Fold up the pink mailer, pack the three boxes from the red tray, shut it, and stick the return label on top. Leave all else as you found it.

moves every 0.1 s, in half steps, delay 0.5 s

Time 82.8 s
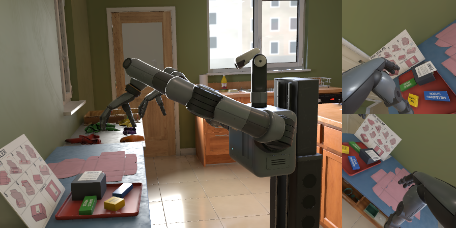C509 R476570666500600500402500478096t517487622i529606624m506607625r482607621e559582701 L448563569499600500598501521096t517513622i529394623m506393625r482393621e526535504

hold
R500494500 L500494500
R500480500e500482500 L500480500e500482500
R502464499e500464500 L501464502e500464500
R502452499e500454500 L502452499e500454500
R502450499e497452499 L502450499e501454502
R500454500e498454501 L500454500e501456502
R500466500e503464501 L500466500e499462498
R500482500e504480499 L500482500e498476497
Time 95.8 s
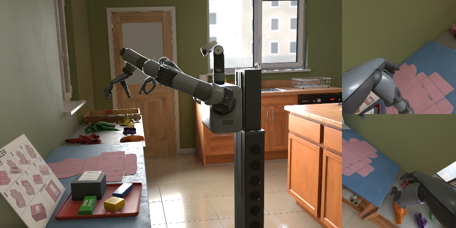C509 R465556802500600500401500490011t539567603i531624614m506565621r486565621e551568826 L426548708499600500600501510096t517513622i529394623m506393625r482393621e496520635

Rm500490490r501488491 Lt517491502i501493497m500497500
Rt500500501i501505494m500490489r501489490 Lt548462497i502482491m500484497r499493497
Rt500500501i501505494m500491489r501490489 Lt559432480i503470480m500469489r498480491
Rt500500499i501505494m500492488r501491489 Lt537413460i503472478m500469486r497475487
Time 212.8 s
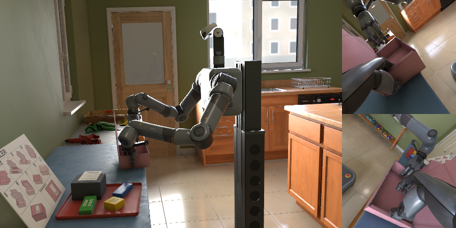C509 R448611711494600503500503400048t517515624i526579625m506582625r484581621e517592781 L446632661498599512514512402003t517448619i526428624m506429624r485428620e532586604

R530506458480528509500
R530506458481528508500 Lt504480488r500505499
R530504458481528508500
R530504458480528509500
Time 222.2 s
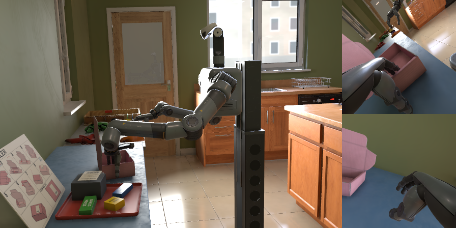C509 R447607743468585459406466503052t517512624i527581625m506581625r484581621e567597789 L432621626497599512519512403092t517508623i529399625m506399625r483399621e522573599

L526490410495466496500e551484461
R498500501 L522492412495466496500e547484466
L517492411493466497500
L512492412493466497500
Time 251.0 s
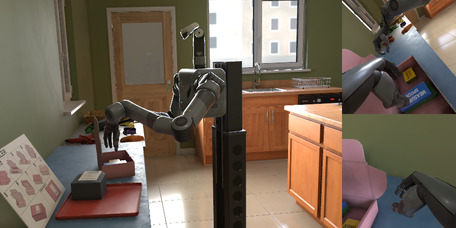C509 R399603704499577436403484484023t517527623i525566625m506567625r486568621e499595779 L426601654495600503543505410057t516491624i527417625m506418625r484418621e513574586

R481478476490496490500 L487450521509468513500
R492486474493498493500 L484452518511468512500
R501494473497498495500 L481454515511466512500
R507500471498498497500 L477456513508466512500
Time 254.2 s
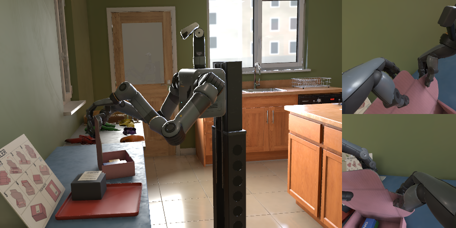C509 R397594681519564426403502477000t516538624i524552625m506554625r487554621e483594768 L405572666465593503593536490056t517490624i527417625m506417625r484417621e502582608

L544516518501492512500i500503500
L540526519500492514500i499506500
Rt507538479i498480490m500491495 L534536518500492517500i499508500
L530546516500494517500i499510500
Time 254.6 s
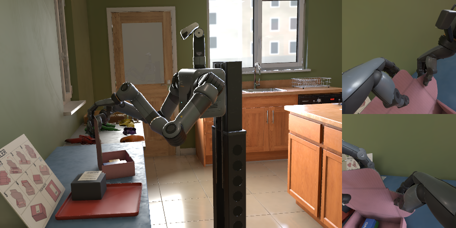C509 R397594681518564425403501477000t516539623i524552625m506553624r487554621e484594768 L408573667462592503592539493057t517490624i527415625m506417625r484417621e505584607

L521554513499494516500i499511500
L510560508500492517500i499512500e542520498
L501562504499492520500i499511499
L494562502499492520500i499509499m500503499
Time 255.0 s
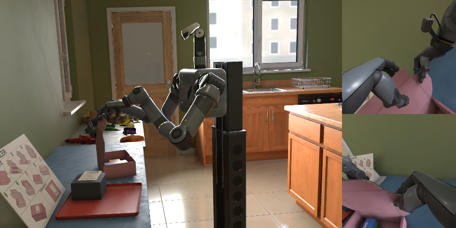C509 R398594681518564426403501477000t516538623i524550624m506552624r487554621e484594768 L417576670451587501587549499059t517490624i527411625m506417625r484417621e513591608

L487560499498492518500
R496514501 L480556499498494518500m500506499
L474550498498494518500i500496501m500507500
L472544495499496516500i501494501
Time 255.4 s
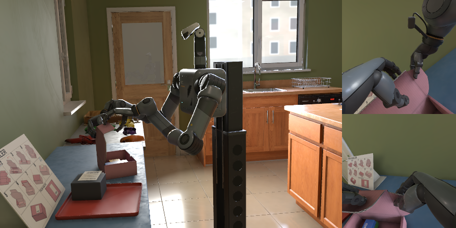C509 R398594681518564425403501477000t516538623i524550624m506553624r487554621e484594768 L421585672439579497579561504057t517490624i527417625m506415625r484417621e522595608

L471536493499496513500m500500501r500504500
L473528492501496512500i500497500m500498500
Ri498478488m500489495 L489514498500500507500r500503500
L517494503499506503500
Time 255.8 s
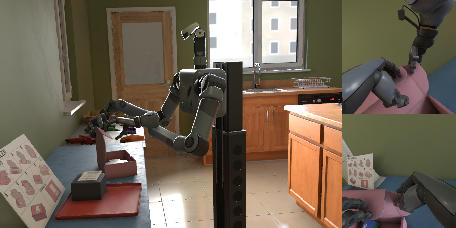C509 R397594681518564425403501477000t516539623i524551625m506553624r487554621e484594768 L418596672426566491566575507052t517490624i526423624m506418624r484414621e526598609

L537478508501508497500m500499500e519496478
L546468510502508492500
L551464514502508489500
R500514500 L560462517501508487500r500499500
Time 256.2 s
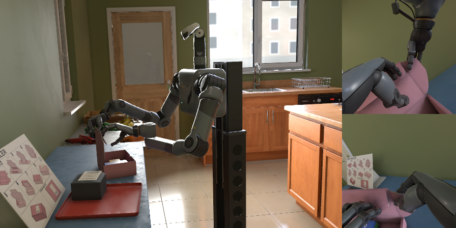C509 R397594681518564425403501477000t517539623i524552625m506553624r487554621e484594768 L414600671420559489559581508055t517489624i527418625m506418624r484417621e525598610

L552472516500506490500
L524486508
L503498501r500499500
hold
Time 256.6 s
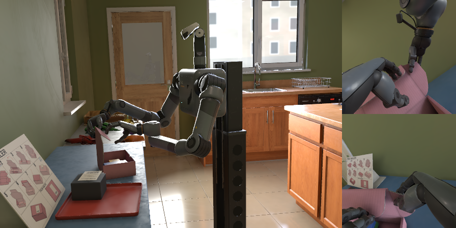C509 R397594681518564425403501477000t517539623i524552625m506553624r487554621e484594768 L423595674421562494561579505056t517489624i527417625m506416624r484418621e530598606

L497502499
hold
hold
L497502499
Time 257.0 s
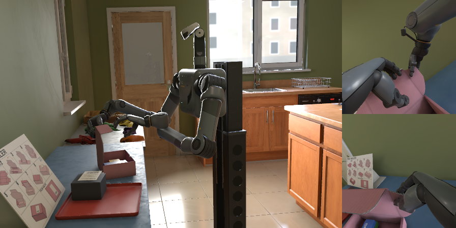C509 R397594681518564425403501477000t517539623i524552625m506553624r487554621e484594768 L432590676425566497566575503056t517489624i527417625m506417624r484418621e534598606

hold
L497502499
hold
hold
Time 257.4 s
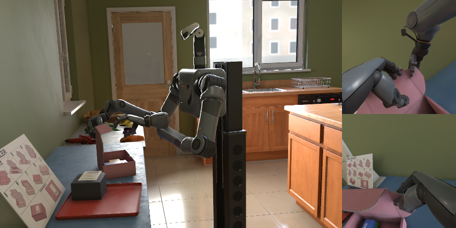C509 R397594681518564425403501477000t517539623i524552625m506553624r487553621e484594768 L432590676425566496566575503056t517489624i527417625m506417624r484417621e534598606

L498502501
Le518512519
Le541526542
L498500501e554530558
Le554526562
L498500501e554522565
Le542514554
hold
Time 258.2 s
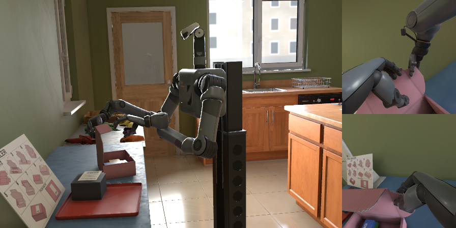C509 R397594681518564425403501477000t517539623i524552625m506553624r487553621e484594768 L432590676425566496566575503056t517489624i527417625m506417624r484417621e538601610

hold
R498514501
hold
R501514502
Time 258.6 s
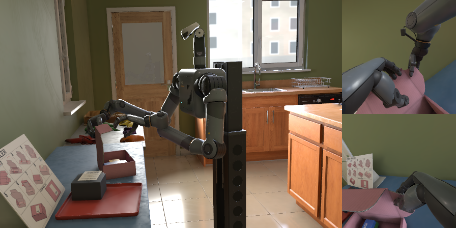C509 R397594681518564425403501477000t517539623i524552625m506553624r487553621e484594768 L432590676425566496566575503056t517489624i527417625m506417624r484417621e549606623

R498502501500500500500
hold
R497502499
hold
hold
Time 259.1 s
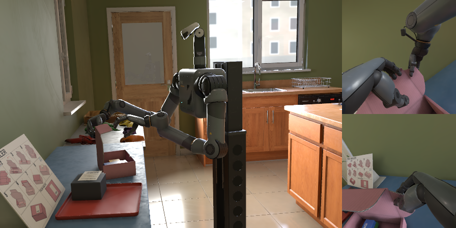C509 R397594681518564425403501477000t517539623i524552625m506553624r487553621e484594768 L432590676425566496566575503056t517489624i527417625m506417624r484417621e549606624

R500500500500500500500t507536480i498477488m500489493r500496499
hold
hold
hold
Rt506530485i498482491m500491495 L515514461513498491500t500498500i500502500m500502500r500502500
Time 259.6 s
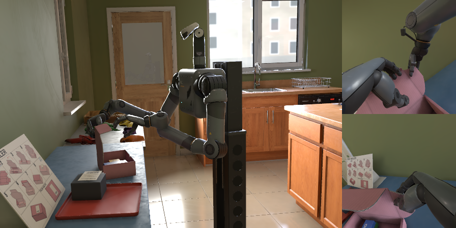C509 R397594681518564425403500477000t516539623i524552625m506552624r487553621e484594768 L432590676425566496566575503056t517489624i527417625m506417624r484417621e549606624

Rt502512496i499493497m500497498r500498499 L528530420526494482500t500492500i499508500m500508500r501508500
Rt500499500i500501500m500501500r500501500 L533538403531496481500t500488500i499512500m500512500r501512500
Rt500499500i500501500m500501500r500502500 L528538403532498483500t500489500i499512500m500512500r501512500e564478449
Rt500499500i500501500m500502500r500502500 L517534401533498485500t500495500i499506500m500505500r500505500e552472441
Rt500499500i500502500m500502500r500502500 L508528398533500485500t500497500i500503500m500504500r500503500
Rt500496500i501506500m500505500r500505500 L503516394532500483500t500500499m500499500
